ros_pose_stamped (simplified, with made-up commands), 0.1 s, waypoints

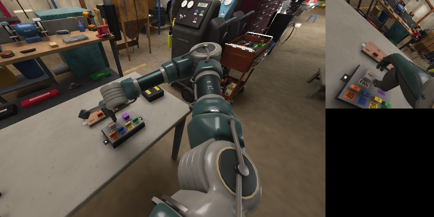R 511 -230 97, 3 -1 -100, 98 -17 4, 34, tips 14 22 124, 24 71 126, 6 71 126, -10 42 58, -22 41 52. Base. Camera 99 -69 543, 39 -57 -72, -82 -57 0
pose: {position: {x: 0.5109, y: -0.2300, z: 0.0966}, orientation: {x: 0.765, y: 0.643, z: 0.010, w: 0.015}}
gripper: {position: 0.0340}
thumb: {thumb_x: 0.0145, thumb_y: 0.0223, thumb_z: 0.1242}
index: {index_x: 0.0240, index_y: 0.0713, index_z: 0.1257}
middle: {middle_x: 0.0061, middle_y: 0.0714, middle_z: 0.1258}
ring: {ring_x: -0.0103, ring_y: 0.0419, ring_z: 0.0578}
little: {little_x: -0.0220, little_y: 0.0408, little_z: 0.0523}
base: {forward: 0.0000, left: 0.0000, turn_left: 0.000}

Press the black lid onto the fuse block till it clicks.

pose: {position: {x: 0.5145, y: -0.2522, z: 0.1066}, orientation: {x: 0.765, y: 0.644, z: 0.010, w: 0.014}}
gripper: {position: 0.0371}
thumb: {thumb_x: 0.0146, thumb_y: 0.0206, thumb_z: 0.1243}
index: {index_x: 0.0239, index_y: 0.0724, index_z: 0.1256}
middle: {middle_x: 0.0061, middle_y: 0.0734, middle_z: 0.1254}
ring: {ring_x: -0.0103, ring_y: 0.0401, ring_z: 0.0604}
little: {little_x: -0.0214, little_y: 0.0399, little_z: 0.0555}
base: {forward: 0.0001, left: 0.0000, turn_left: 0.000}
